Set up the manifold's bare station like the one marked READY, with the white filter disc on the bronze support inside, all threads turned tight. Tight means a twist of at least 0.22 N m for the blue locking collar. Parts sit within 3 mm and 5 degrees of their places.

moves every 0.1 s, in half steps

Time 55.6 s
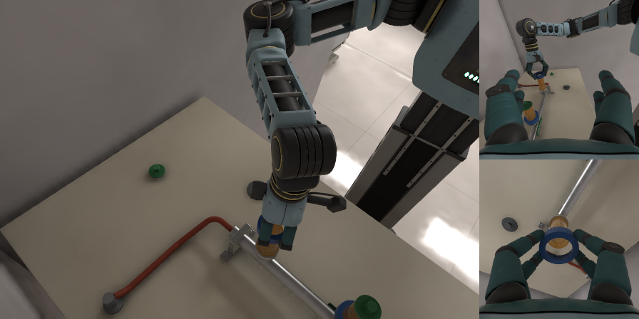C553 R527637315500600500483500402040t519472631i519528631m481530631r481470631e522588392 L606603292422507563563510577112t519566631i519434631m481434631r481566631e690634313

R501498503
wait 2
R501500503
R504504502
R505508503
R505512503
R505512503
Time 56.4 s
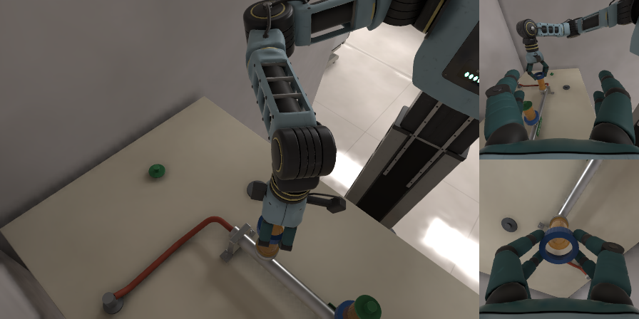C553 R527638316500600500482500402040t519472631i519528631m481530631r481470631e522588392 L606603292422507563563510577112t519566631i519434631m481434631r481566631e690634313

R503512503
R503512503
R501512503
R502512501
R502512501
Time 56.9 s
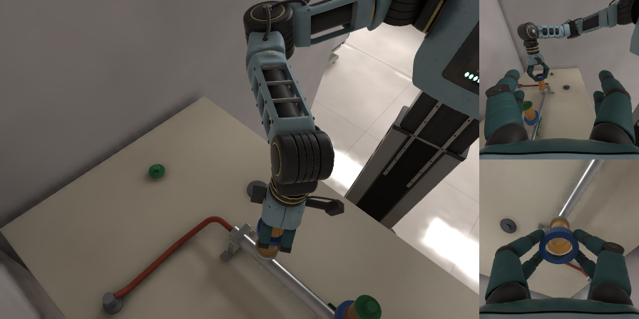C553 R527640316500600500482500402040t519472631i519528631m481530631r481470631e523589392 L606603292422507563563510577112t519566631i519434631m481434631r481566631e690634313

R502512501
R501510503
R501508503i501488497m501486497r501515497
hold
Ri501488497m501486497r501514497
